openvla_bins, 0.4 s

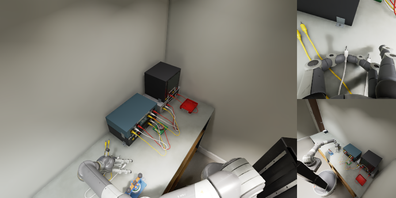R -220 423 1042, 39 15 91, 88 22 -42, 4, tips 0 -16 158, 30 103 173, 0 11 161, -30 124 158. Base. Camera 1017, -1 -75 -67

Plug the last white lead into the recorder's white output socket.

125 99 96 128 122 122 0 128 128 128 128 124 130 128 129 129 128 123 131 128 128 128
